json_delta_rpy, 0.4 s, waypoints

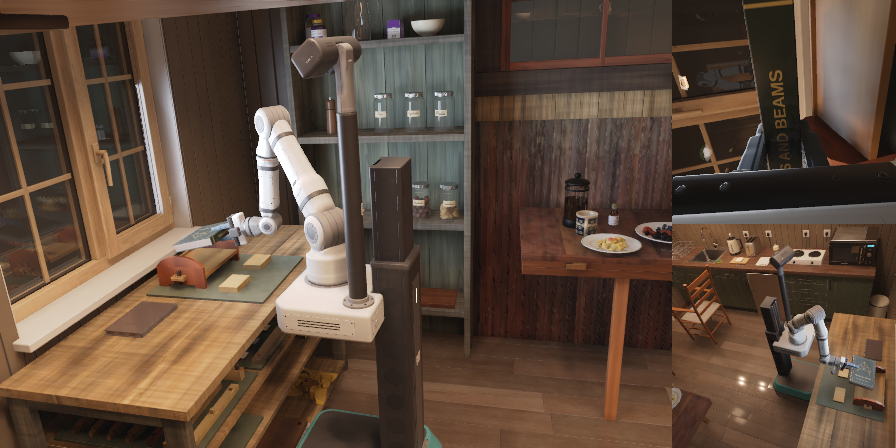R 571 -189 188, 97 6 -21, -21 0 -98, 30. Base. Camera -544 1522 839, 34 -89 -31, -94 -33 -7

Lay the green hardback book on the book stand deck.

{"arm": {"position": {"x": 1.4, "y": -35.7, "z": -48.1}, "rotation": {"roll": -0.1, "pitch": -4.1, "yaw": -0.3}, "grip": 0.00}, "base": {"forward": -0.1, "left": 0.0, "turn_left": 0.0}}
